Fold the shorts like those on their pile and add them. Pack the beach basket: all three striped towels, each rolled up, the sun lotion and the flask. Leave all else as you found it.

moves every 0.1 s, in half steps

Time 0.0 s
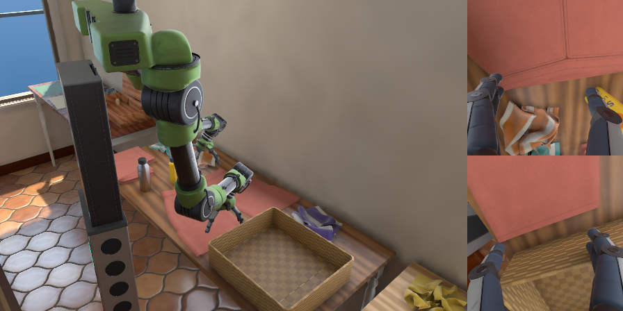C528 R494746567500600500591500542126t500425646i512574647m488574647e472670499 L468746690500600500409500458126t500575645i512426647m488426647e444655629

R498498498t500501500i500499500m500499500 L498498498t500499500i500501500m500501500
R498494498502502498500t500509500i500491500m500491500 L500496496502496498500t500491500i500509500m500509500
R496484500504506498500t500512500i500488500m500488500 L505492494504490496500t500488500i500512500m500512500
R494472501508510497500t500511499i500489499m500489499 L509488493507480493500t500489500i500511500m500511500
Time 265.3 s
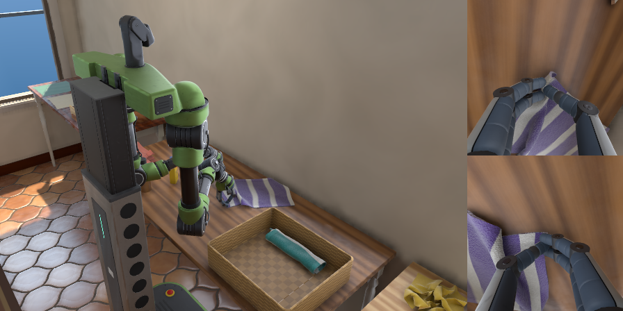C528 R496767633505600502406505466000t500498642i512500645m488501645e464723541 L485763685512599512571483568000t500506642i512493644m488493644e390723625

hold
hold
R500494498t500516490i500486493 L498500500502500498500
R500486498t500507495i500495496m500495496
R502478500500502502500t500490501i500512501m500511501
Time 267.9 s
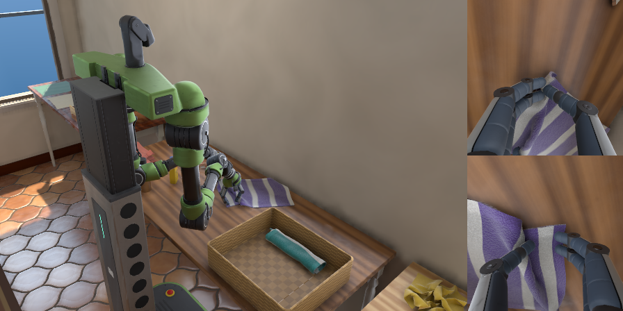C528 R502767639500600500405500469030t500475645i512523646m488523646e466723550 L484763685512599512571483568000t500506642i512493645m488493644e390723625

Rt500504500i500496500m500496500
Rt500504500m500496500
Rt500504500i500496500
Rt500504500m500496500
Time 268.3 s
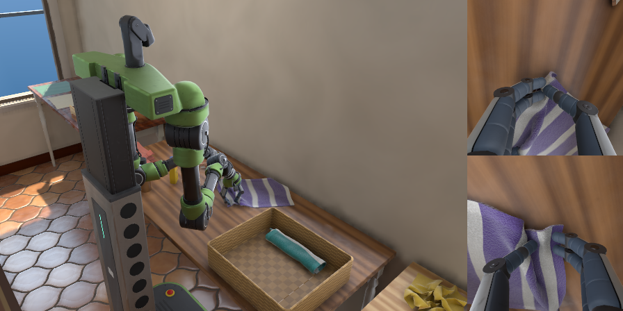C528 R502767639500600500405500469023t500479645i512519646m488519646e466723550 L484763685512599512571483568000t500506642i512493645m488493644e390723625

Rt500504501i500497501m500496501
Rt500504501i500497501
Rt500505500i500496500m500496500
Rt500506500i500495500m500494500
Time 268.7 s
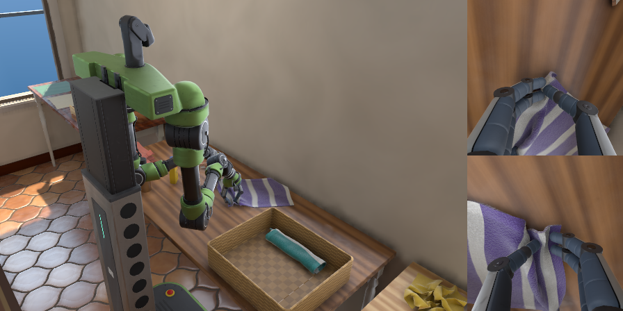C528 R502767639500600500405500469015t500484646i512516646m488515647e466723550 L484763685512599512571483568000t500506642i512493645m488493644e390723625

Rt500506500i500495500
Rt500506500i500496500m500495500
Rt500506500i500496500m500495500
Rt500506500i500495500m500495500
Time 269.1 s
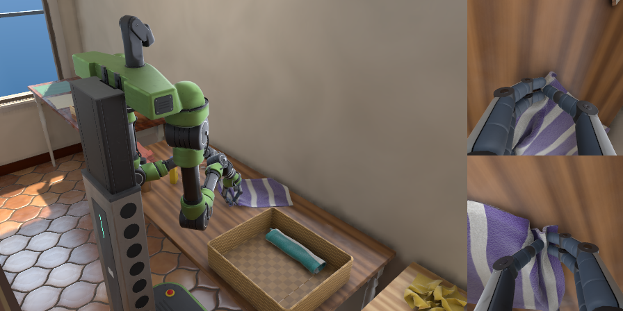C528 R503767639500600500405500469003t500490646i512511647m488510647e466723550 L484763685512599512571483568000t500506642i512493645m488493644e390723625

Rt500502499m500494499
Rt500501499i500495500m500493499
Ri500494500m500493499
Rm500498499
Ri500493499
Rt500510495i500492496m500491496
Rt500519491i500486493m500484493
Rt500525485i500481489m500478489
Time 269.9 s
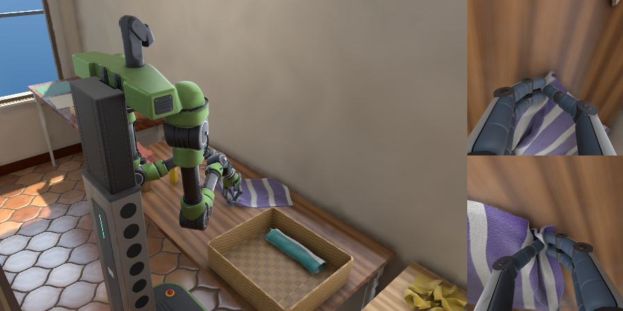C528 R502767639500600500405500469000t500490645i512506647m488506647e466723550 L484763685512599512571483568000t500506642i512493645m488493644e390723625

Rt500524487i500481490
Rm500480490
Rt500523487
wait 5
R500492498500498498500 L498492496500502500500
R500478496500496496500 L495484491498504502500
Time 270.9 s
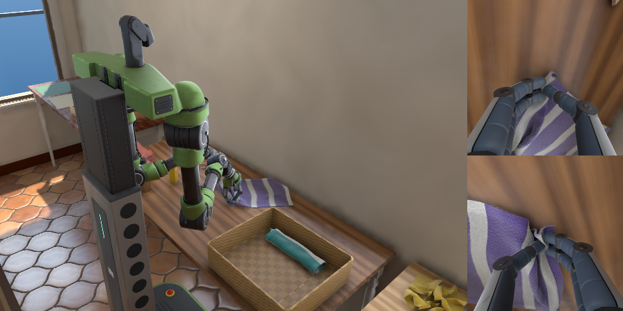C528 R502766639500600500405501469000t500491645i512506646m488505647e466723550 L484763684512599512571483568000t500506642i512493645m488493644e390723625

R505458494503492494500 L494472485498506504500
R509442493503488492500 L490464479495506506500
R513434489505482490500 L489456471
R516434486505478488500 L490450465498504502500
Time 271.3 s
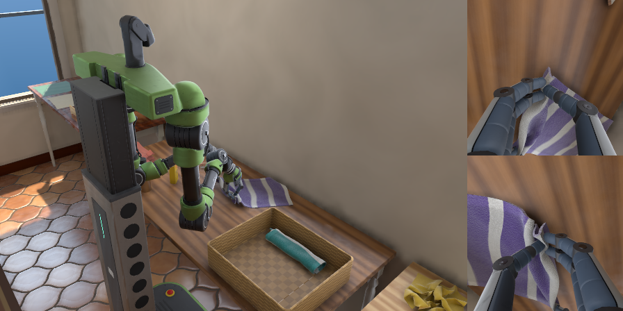C528 R504758638505600502408505462000t500491645i512506646m488505646e465723548 L483757681510599510573486566000t500506642i512493645m488493644e390723624

R522434478505476488500 L490446459
R525438472505476488500 L493444455
R525446472505478488500 L492450459500502500500
R521460476505482490500 L494458465
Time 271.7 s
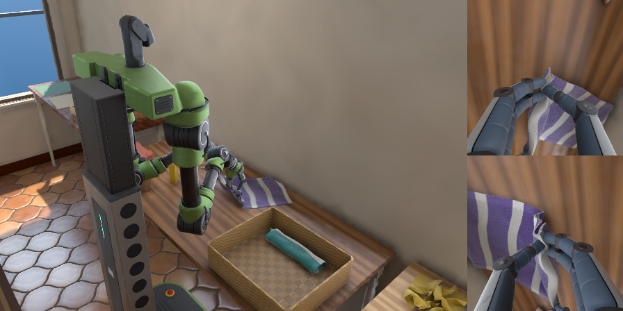C528 R508749634510599506413511451000t500491645i512506646m488505646e465723544 L482749675511599510574486565000t500506642i512493645m488493644e388723624

R514476483 L496472477
hold
hold
hold
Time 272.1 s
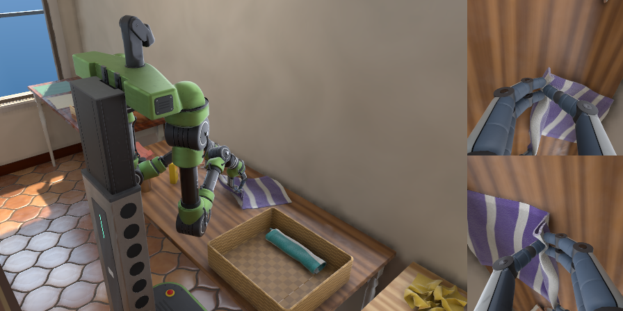C528 R510746633512599508416514448000t500491645i512506646m488505646e464723542 L481746672510599509575486565000t500506642i512493645m488493644e388723624

hold
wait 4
R502488496500498500500 L499490494
R505476490500496500500 L497478488
R512460485498492502500 L498460478498498502500
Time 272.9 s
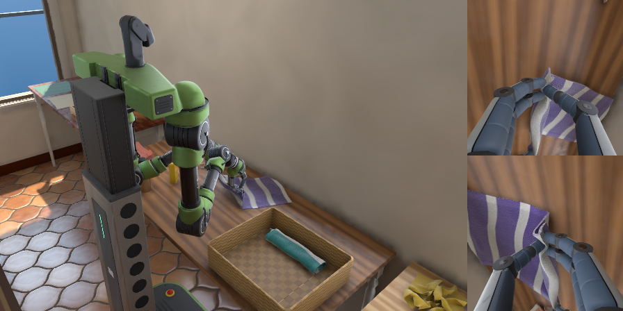C528 R510745632512599508416514447000t500491645i512506646m488505646e464723542 L481745672510599509575486565000t500506642i512493645m488493644e388723624

R514450479498490502500 L497448472
R514442477498490502500 L498440466498496502500
R513438475498490502500 L496438465498498502500
R505438470 L494438463498498504500
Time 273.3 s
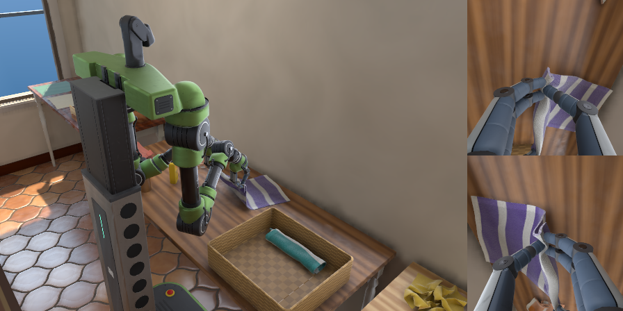C528 R512736629510599507419513442000t500491645i512506646m488505646e465723543 L481736667509599508574487566000t500506642i512493645m488493644e390723625

R498438466498496504500 L492440463498498504500
R491448467 L491448467
R489458473498498502500 L493458473498498502500
R490476481 L494476483
